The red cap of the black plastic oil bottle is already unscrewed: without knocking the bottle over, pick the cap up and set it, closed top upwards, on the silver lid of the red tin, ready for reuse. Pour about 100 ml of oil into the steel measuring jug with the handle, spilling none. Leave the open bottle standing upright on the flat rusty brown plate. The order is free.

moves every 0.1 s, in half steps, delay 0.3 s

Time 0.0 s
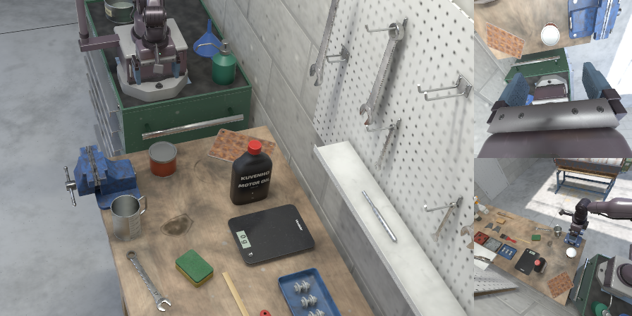C546 R462766582500600500406500466094e452694653

hold
R508502497499498498500
R518506496497494497495
R539514490494486494500
R560522483490476491496
R582530475486468486500
R600536470483462483495
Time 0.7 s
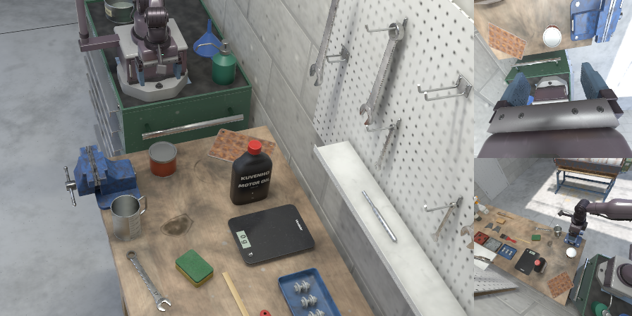C546 R467768581503600497408501461089e453694652

R610542469483458483500
R612546470482458481495
R612550470482458481500
R612552468482458481495
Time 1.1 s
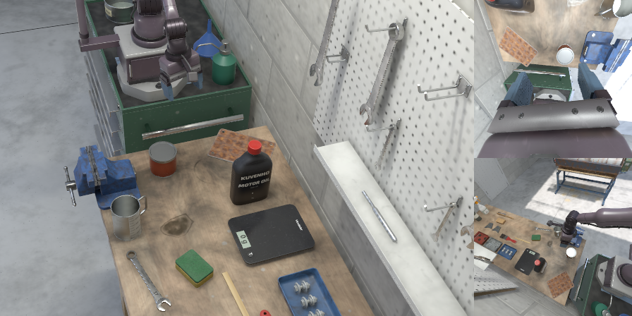C546 R487775575516598489423505437080e456697645

R610552469482460481500
R605554473482460481497
R596552476483464483500
R583546476486468484500
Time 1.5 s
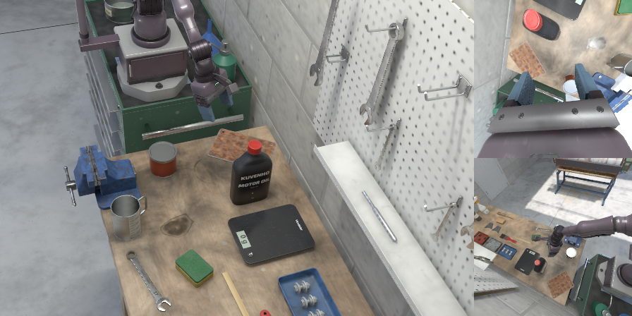C546 R511787569533593485446505416070e461705633

R562534482490476489500
R538522488493486492500
R521510494496492495500
hold
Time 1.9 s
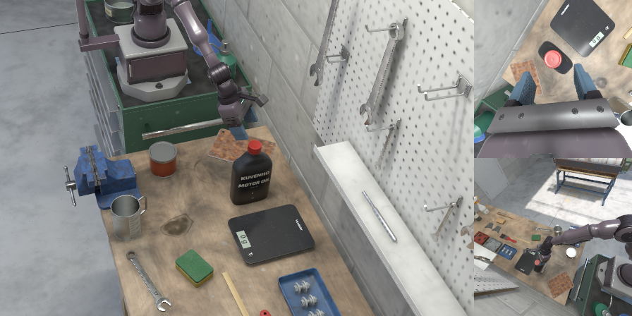C546 R529796564546587485468501405067e465716621

hold
hold
hold
hold
hold
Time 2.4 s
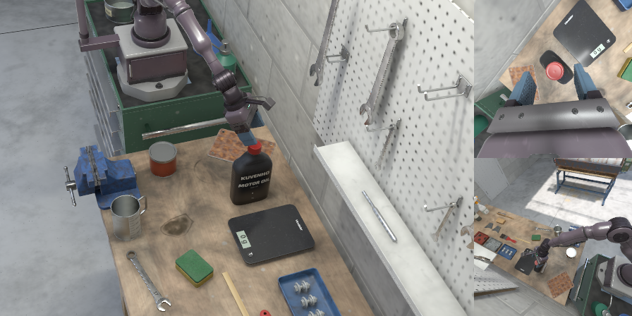C546 R532798563549586485472500404067e465718620

R506512498
R511524496
R517534494
R519540493
R517538494
R513528495
R508514497
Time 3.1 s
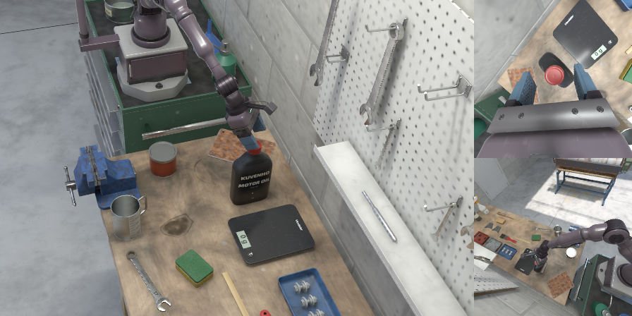C546 R534803562549586486472500404067e468723617

hold
hold
R500500500500500500466
hold
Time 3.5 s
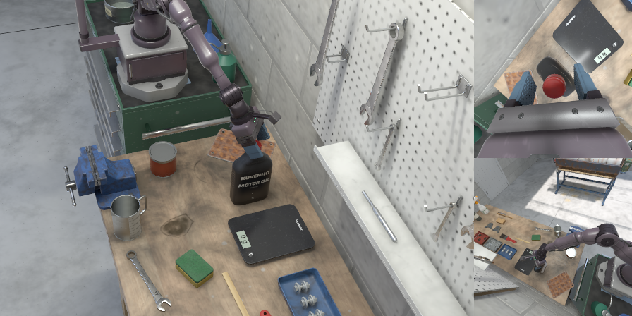C546 R537808561549586485471500404067e470726615

hold
hold
hold
hold
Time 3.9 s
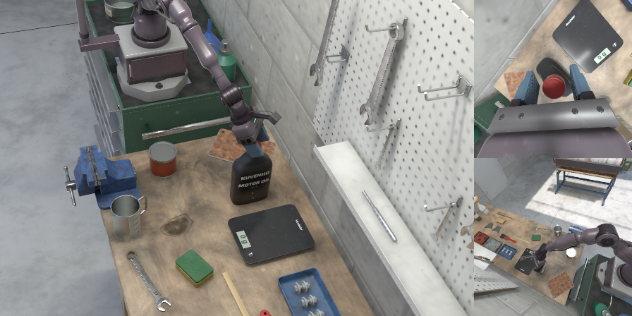C546 R537808561549586485471500404039e470726615

R500500500500500500493
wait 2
R498500501
hold
R500500500500500500504
hold
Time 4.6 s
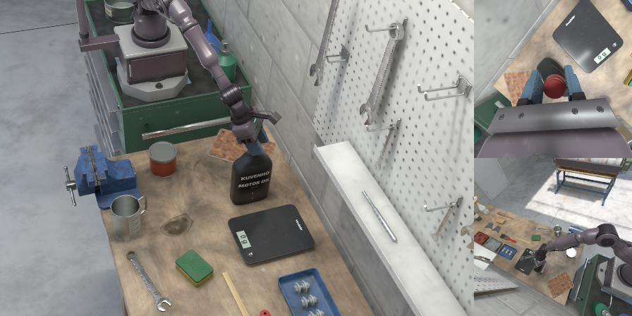C546 R537808562549586485472500404039e470726616

hold
hold
hold
R500496500
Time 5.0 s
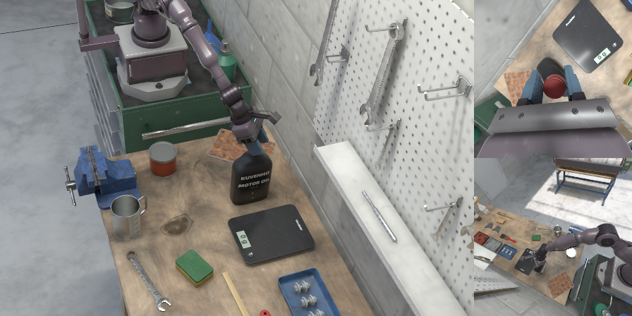C546 R537808562549586485472500404039e470726616

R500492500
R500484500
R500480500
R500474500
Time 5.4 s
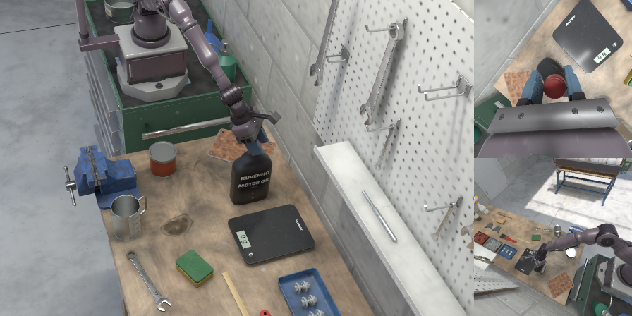C546 R537808562549586485472500404039e470726616

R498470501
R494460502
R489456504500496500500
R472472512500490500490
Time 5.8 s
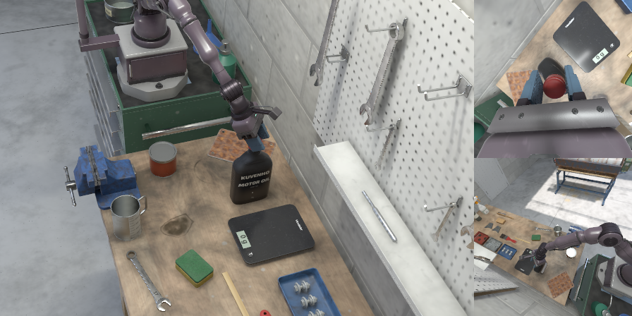C546 R537802562549586485472500404039e469723617

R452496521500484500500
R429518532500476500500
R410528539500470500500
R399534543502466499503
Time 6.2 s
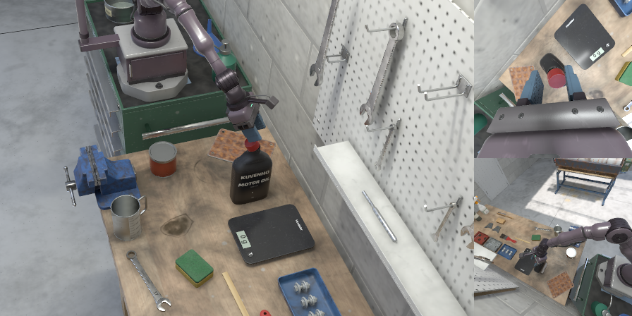C546 R530797564550586488478499402039e463718619

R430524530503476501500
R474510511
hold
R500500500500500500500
